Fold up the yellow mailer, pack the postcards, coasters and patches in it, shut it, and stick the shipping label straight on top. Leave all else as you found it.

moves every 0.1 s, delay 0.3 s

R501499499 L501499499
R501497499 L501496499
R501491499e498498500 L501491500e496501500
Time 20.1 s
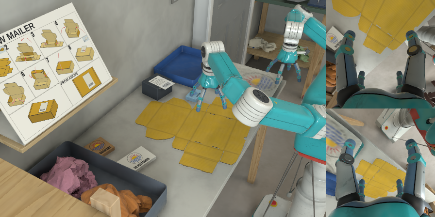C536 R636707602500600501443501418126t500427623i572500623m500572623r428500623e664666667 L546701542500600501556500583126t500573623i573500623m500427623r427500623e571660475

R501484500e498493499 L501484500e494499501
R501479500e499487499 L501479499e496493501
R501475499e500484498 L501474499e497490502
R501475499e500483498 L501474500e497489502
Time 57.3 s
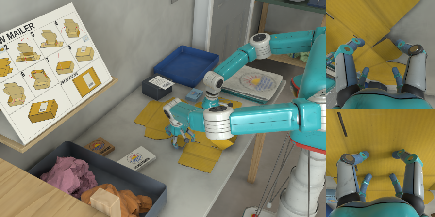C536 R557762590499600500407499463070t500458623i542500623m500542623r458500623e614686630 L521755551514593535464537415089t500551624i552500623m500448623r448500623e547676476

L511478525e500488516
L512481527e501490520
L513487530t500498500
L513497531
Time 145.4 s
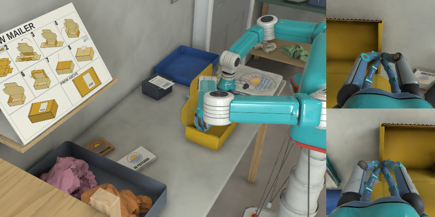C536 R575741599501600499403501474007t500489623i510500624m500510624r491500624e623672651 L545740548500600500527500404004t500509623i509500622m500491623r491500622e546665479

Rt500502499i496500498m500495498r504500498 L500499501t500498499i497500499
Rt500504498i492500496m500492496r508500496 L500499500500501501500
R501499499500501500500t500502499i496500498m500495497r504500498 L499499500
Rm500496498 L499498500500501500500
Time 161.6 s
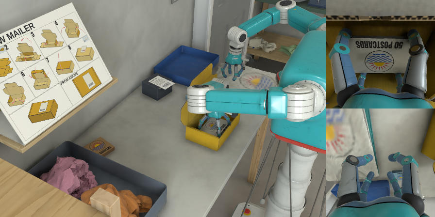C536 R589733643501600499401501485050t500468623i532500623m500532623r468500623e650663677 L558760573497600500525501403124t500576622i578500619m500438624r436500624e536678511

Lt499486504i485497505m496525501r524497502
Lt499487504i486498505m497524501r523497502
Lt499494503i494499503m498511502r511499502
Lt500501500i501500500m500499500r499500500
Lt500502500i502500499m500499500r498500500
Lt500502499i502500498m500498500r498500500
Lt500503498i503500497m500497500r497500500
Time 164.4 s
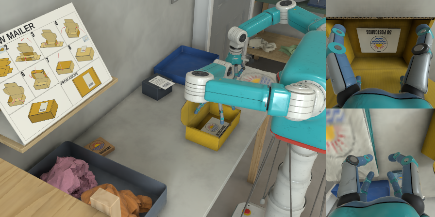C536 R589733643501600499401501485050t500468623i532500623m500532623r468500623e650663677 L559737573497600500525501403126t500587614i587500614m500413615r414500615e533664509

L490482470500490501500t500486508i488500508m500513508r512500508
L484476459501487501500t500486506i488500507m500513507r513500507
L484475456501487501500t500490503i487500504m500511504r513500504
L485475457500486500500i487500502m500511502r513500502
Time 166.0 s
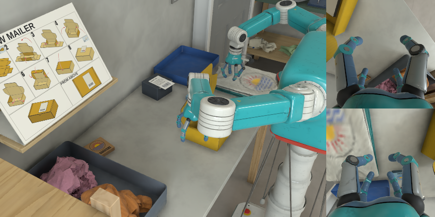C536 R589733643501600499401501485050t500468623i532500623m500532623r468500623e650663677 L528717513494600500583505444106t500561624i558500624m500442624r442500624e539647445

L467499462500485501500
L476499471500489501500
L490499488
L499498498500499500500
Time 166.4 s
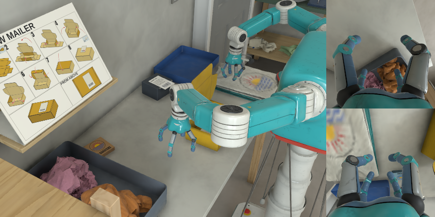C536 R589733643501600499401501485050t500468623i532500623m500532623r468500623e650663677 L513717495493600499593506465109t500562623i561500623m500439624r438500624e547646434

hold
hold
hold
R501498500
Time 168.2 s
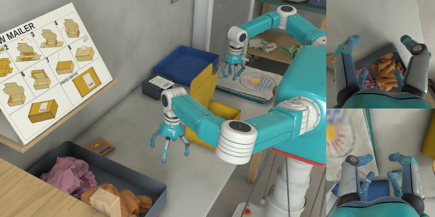C536 R589733643501600499401501485050t500468623i532500623m500532623r468500623e651670678 L508717489493600499596506471109t500562623i561500623m500439623r438500624e551656430

Re500512500 Le501518500
Re500513500 Le500518501
Re500513500 L500499500e499518501
Re499512500 Le499517502
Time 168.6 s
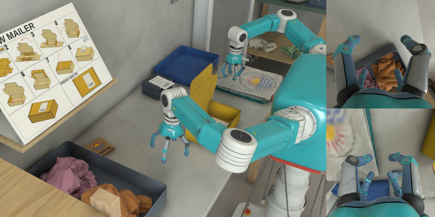C536 R589732643501600499401501485050t500468623i532500623m500532623r468500623e651676678 L508717490493600499596506471109t500562623i561500623m500439623r438500624e552664430

Re499511500 Le499516502
Re499511500 Le499515502
Re499509500 Le499512501
Re499507500 Le499510501
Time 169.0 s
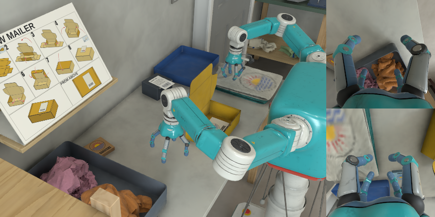C536 R589733643501600499401501485050t500468623i532500623m500532623r468500623e651681678 L508717490493600499596506471109t500562623i561500623m500439623r438500624e552671431

R501500499 L500500499
Re499506500 Le499507501
hold
hold
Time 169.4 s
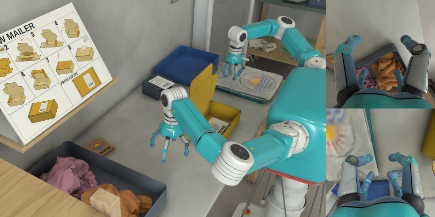C536 R589732643501600499401501485050t500468623i532500623m500532623r468500623e651685678 L508717490493600499596506471109t500562623i561500623m500439623r438500624e551677431

hold
hold
hold
hold
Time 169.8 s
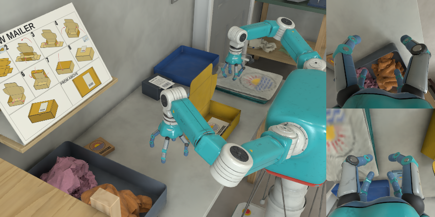C536 R589732643501600499401501485050t500468623i532500623m500532623r468500623e651686678 L508717489493600499596506471109t500562623i561500623m500439623r438500624e551679432

hold
B500500497
B501500486
B502500470
R501499501 L501499501 B502499455
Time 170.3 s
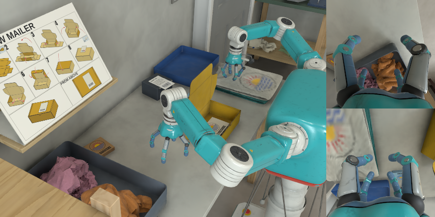C536 R589733643501600499401501485050t500468623i532500623m500532623r468500623e651686678 L508717489493600499596506471109t500562623i561500623m500439623r438500624e551679432

R501499501 L500499502 B502498445
B503496437
R501499500 L500499501 B504494432
B504492433
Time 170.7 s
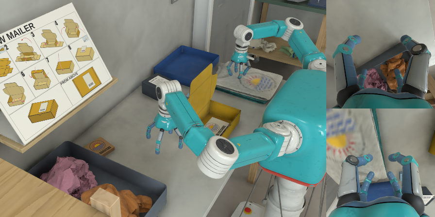C536 R598733648501600499400501495050t500468623i532500623m500532623r468500623e661686677 L503717503493600500592506462109t500562623i561500623m500439623r438500624e542679439

B504490438
B503487446
B503485454
B503483462
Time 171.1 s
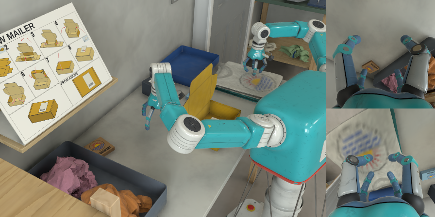C536 R621733656501600499401501517050t500468623i532500623m500532623r468500623e687686671 L496717535493600501582506443109t500562623i561500623m500439623r438500624e521679464

L501499499 B503482474
B503481486
R500498499
hold
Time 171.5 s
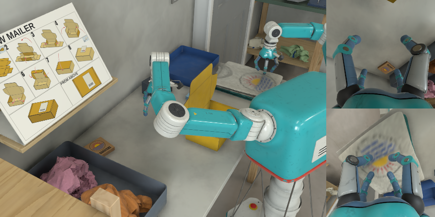C536 R634733658501600499404501529050t500468623i532500623m500532623r468500623e704686664 L496717554494600502574506433109t500562623i561500623m500439623r438500624e510679482

L500499499
L500499499
hold
hold
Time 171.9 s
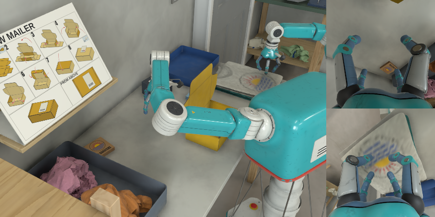C536 R635733658501600499405501530050t500468623i532500623m500532623r468500623e706686663 L496717556494600502573506432109t500562623i561500623m500439623r438500624e509679485

L491513488 B500500500
L481527477
L478531471
R499499500 L477531472500499500500
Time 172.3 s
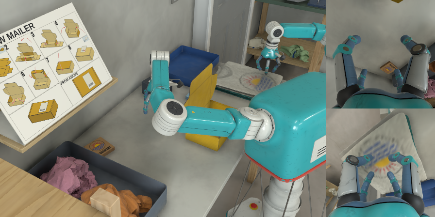C536 R635733658501600499405501530050t500468623i532500623m500532623r468500623e707686663 L495718555493600502573506432109t500562623i561500623m500439623r438500624e508679485

L478532472
R500498499 L478530471
R500498498 L476528474
L471526478
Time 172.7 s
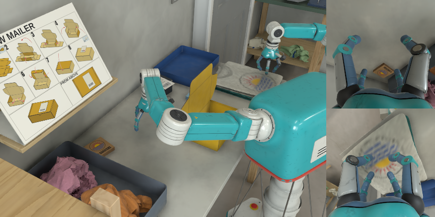C536 R636733658501600499405501531050t500468623i532500623m500532623r468500623e707686662 L486732543494600502574506433109t500562623i561500623m500439623r438500624e512681475

L466523482
L462519485
L462516489
R501499500 L463513496
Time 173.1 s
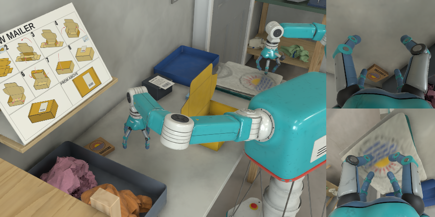C536 R635733658501600499405501530050t500468623i532500623m500532623r468500623e706686662 L473745532493600501574506433109t500562623i561500623m500439623r438500624e514681470

R502499500 L468508505
L473503513
L474500517
L474499517e489508530
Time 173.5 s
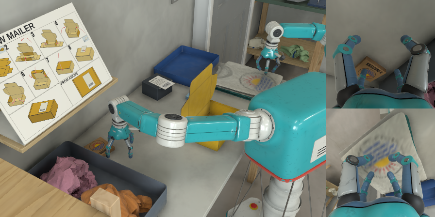C536 R635733658501600499405501530050t500468623i532500623m500532623r468500623e706686663 L457752528493600502574506433109t500562623i561500623m500439623r438500624e510685476

L474500516e490507533
L476499515
L486499509
hold
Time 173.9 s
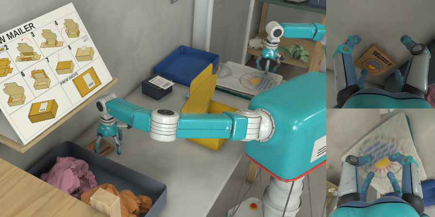C536 R635733658501600499405501530050t500468623i532500623m500532623r468500623e707686663 L445753535494600501574506433109t500562623i561500623m500439623r438500624e505689488

L500498499
hold
hold
hold
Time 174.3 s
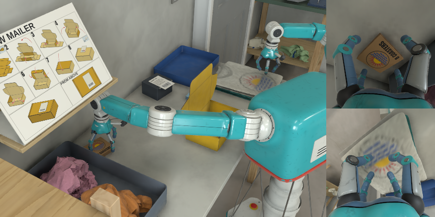C536 R635733658501600499405501530050t500468623i532500623m500532623r468500623e706686663 L440753538493600501574506433109t500562623i561500623m500439623r438500624e502692497

hold
L489501500
L480503501
L485509501
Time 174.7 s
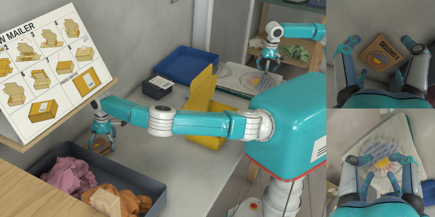C536 R635733658501600499405501530050t500468623i532500623m500532623r468500623e706686663 L439753538493600501574506433109t500562623i561500623m500439623r438500624e502692497

L494512500
L499514499
L501514499
L501508499
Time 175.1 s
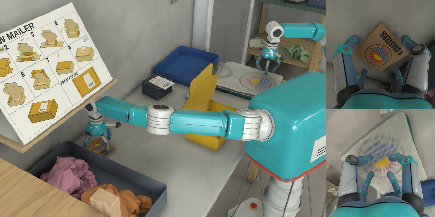C536 R635733658501600499405501530050t500468623i532500623m500532623r468500623e706686663 L433756538493600501574506433109t500562623i561500623m500439623r438500624e501696503

hold
hold
Lt500493500i496500500m500503500r503500500
Lt500492500i495500500m500504500r504500500
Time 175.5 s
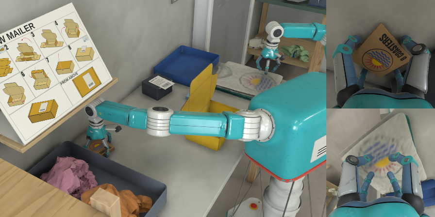C536 R635733658501600499405501530050t500468623i532500623m500532623r468500623e706686663 L433761538493600502574506433109t500562623i561500623m500439623r438500624e500698504

hold
L500499500t500497500i495500500m500504499r504500499
Li494500500m500504499r504500499
Li494500500m500505500r504500500
Lt500498500i494500500m500506500r506500500
Lt500497500i494500500m500506500r506500500
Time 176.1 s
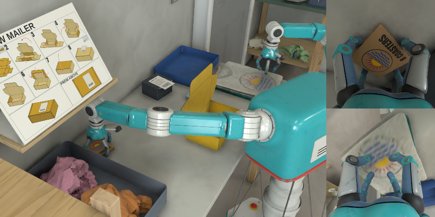C536 R635733658501600499405501530050t500468623i532500623m500532623r468500623e706686663 L433761538493600501574506433099t500555623i558500623m500443623r442500623e500698504

Lt500497500i494500500m500505500r505500500
Lt500498501i494500501m500505501
Lt500492501i485500501m500513500r513500500
Lt500486500i477500499m500522498r521500498
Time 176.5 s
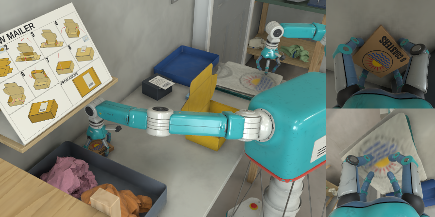C536 R635733658501600499405501530050t500468623i532500623m500532623r468500623e706686663 L433761538493600501574506433093t500554623i554500623m500448623r448500623e500698504

Lt500485499i475500498m500523497r523500498
Li476500498
hold
hold
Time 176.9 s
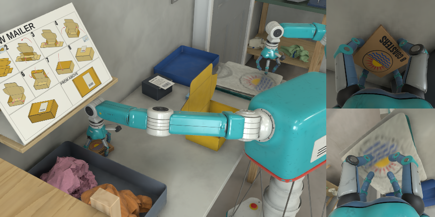C536 R635733658501600499405501530050t500468623i532500623m500532623r468500623e706686663 L433761538493600501574506433090t500553623i552500623m500450623r449500623e500698504

L500489499
L503479498
L516481492
L530489485
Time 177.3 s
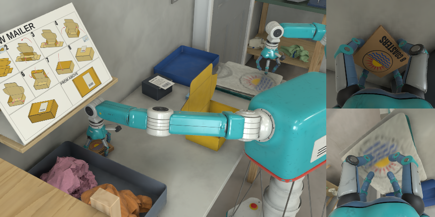C536 R635733658501600499405501530050t500468623i532500623m500532623r468500623e706686663 L433761538493600502574506433089t500552623i552500623m500450623r450500623e500698504

L538493480
L542492479
L545490480500502499500
L546488482500504499500
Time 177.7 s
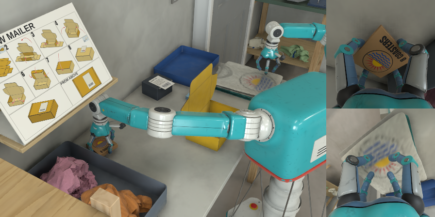C536 R635733658501600499405501530050t500468623i532500623m500532623r468500623e706686663 L440755535493600501574506433089t500553623i552500623m500450623r450500623e503692493

L546485484500507499500
L545481487501511499500
L545480489501513499500
L546480490500515499500
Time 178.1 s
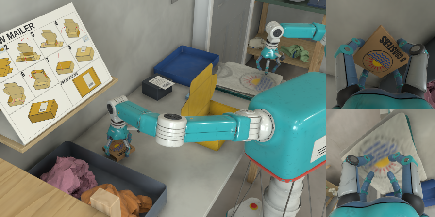C536 R635733658501600499405501530050t500468623i532500623m500532623r468500623e706686663 L459751527492600501572506431089t500553623i552500623m500450623r450500623e511684474

L546481491500517499500e522496475
L546482493500520499500
L547482494500523499500
L547482494500523499500
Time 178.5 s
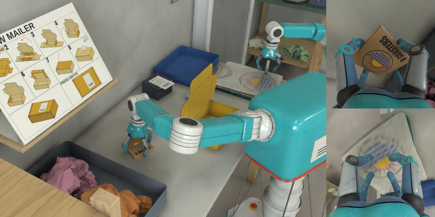C536 R635733658501600499405501530050t500468623i532500623m500532623r468500623e706686663 L480743523493600503558507419089t500553623i552500623m500450623r450500623e522678461

L536486495500517499500
L517494497500508499500
hold
hold
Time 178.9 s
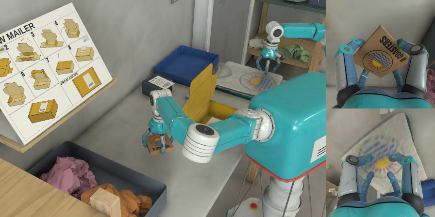C536 R635733658501600499405501530050t500468623i532500623m500532623r468500623e706686663 L501736521494600505528506404089t500553623i552500623m500450623r450500623e532678452

hold
hold
hold
hold
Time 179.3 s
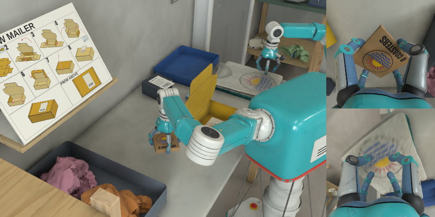C536 R635733658501600499405501530050t500468623i532500623m500532623r468500623e706686663 L505735520495600505521506402089t500553623i552500623m500450623r450500623e534678451

Re500498500 Le499497500
Re500496500 Le498494500
R500500499e500495500 Le498491500
Re501494500 Le498489501
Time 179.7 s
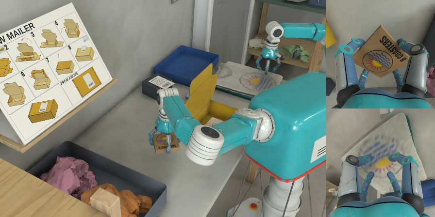C536 R635733658501600499405501530050t500468623i532500623m500532623r468500623e706686663 L505735520495600505522506403089t500553623i552500623m500450623r450500623e534678451

Re501492500 Le498487501
Re501491500 Le498485501
R501500500e501491500 L501500499e497483502
Re501490500 Le496481502
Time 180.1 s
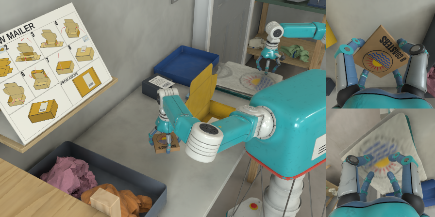C536 R635733658501600499405501530050t500468623i532500623m500532623r468500623e707684662 L505735520495600505522506403089t500553623i552500623m500450623r450500623e533674451

Re500489500 Le495481503
Re499489500 Le495481503
Re499490500 Le495482504
Re500490500 Le495483504
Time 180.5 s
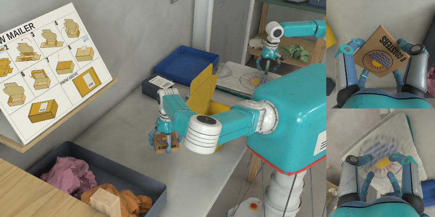C536 R635733658501600499405501530050t500468623i532500623m500532623r468500623e707680662 L505735520495600505521506403089t500553623i552500623m500450623r450500623e532667451

Re500491500 Le495484504
Re499492500 L501498499e495485503
Re499491500 Li477501498r522501498e494485504
Re499490500 Le493483505
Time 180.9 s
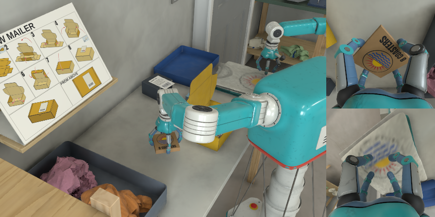C536 R635733658501600499405501530050t500468623i532500623m500532623r468500623e707675662 L505735520495600505521506403089t500553623i552500623m500450623r450500623e529659453

Re499490500 Le493483506
R500498500e499490500 Le493484506
Re498491500 L500498499i477501498r522501498e493485506
Re498491500 Li477501498r522501498e492485506
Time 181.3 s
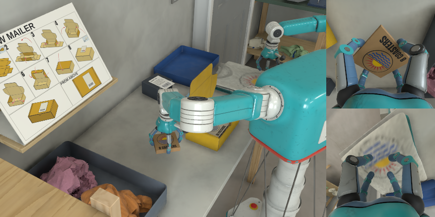C536 R635733658501600499405501530050t500468623i532500623m500532623r468500623e706671662 L505735520495600505521506403089t500553623i552500623m500450623r450500623e527652455

Re499493500 Li477501498r522501498e494488505
Re499495500 L501498500i477501498r522501498e496492504
Li477501498r522501498e498495502
R500497499 Li477501498r522501498
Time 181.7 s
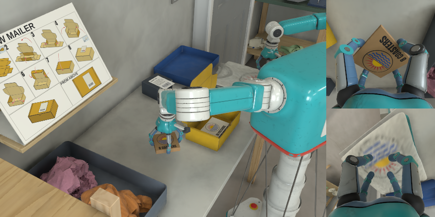C536 R635733658501600499405501530050t500468623i532500623m500532623r468500623e706666662 L505735520495600505521506403089t500553623i552500623m500450623r450500623e523645458

Li477501498r522501498
Li477501498r522501498
Li477501498r522501498
Li477501498r522501498
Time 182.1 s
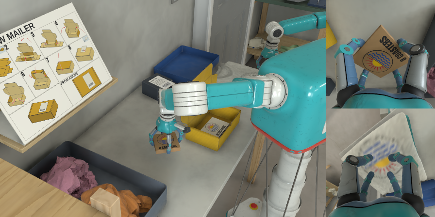C536 R635733658501600499405501530050t500468623i532500623m500532623r468500623e706665662 L505735520495600505521506402089t500553623i552500623m500450623r450500623e522642459

Li477501498r522501498
Li477501498r522502498
L500498501i477502498r522502498 B500500501
R499499500 Li477502498r522502498 B500500503
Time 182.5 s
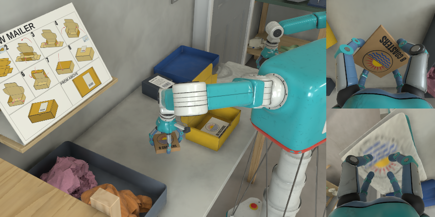C536 R635733658501600499405501530050t500468623i532500623m500532623r468500623e706665662 L505735520495600505521506403089t500553623i552500623m500450623r450500623e522642459

R498499500 L500498502i477502498r522502498 B499500505
R497498499500499500500 L500499502500501500500i477502497r522502498 B499500508
R496498498500498500500 L500499502i477502497r522502498 B499500512
R495498498 L499498503i477502498r522502498 B499500514
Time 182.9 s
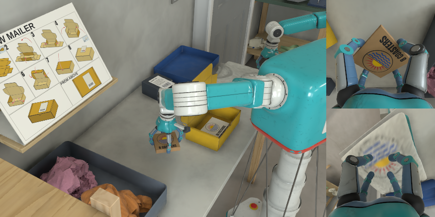C536 R635733658501600499405501530050t500468623i532500623m500532623r468500623e705665662 L505735521495600505521506402089t500553623i552500623m500450623r450500623e522642459

R496498498 L499498505500501500500i478502498r522502498 B499501514
R497499499500499500500 L498499509500502500500i478502498r522502498 B498501514
R498499499 L498499512500502500500i478502498r522502498 B498502516
R498498498 L498498512500503500500i478502498r522502498 B498503517
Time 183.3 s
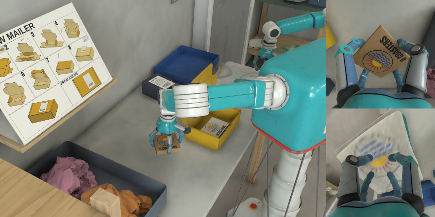C536 R631733657501600499404501526050t500468623i532500623m500532623r468500623e701665663 L505735519495600505523506403089t500553623i552500623m500450623r450500623e523643457

R497498498 L497498514501503500500i478502498r522502498 B498503518
R497499498 L496499515501503500500i478502498r522502498 B497504519
R497499498500499500500 L496499515500503501500i478502498r522502498 B497504521
R497498498 L497498516500503501500i478502498r522502498 B497505523
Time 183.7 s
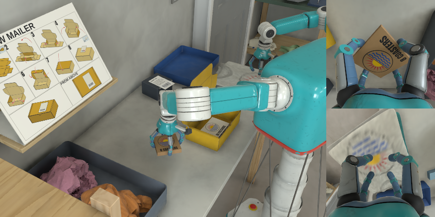C536 R625733656501600499402501521050t500468623i532500623m500532623r468500623e695665665 L506735517496600505524506403089t500553623i552500623m500450623r450500623e524644455

R496498498 L496498517500503500500i478502498r522502498 B497506524
R497499498500499500500 L496499519500504500500i478502498r522502498 B497507525
R497499498 L496499519500504500500i478502498r522502498 B497507526
R498499498 L495498521500504500500i478502498r522502498 B496508526
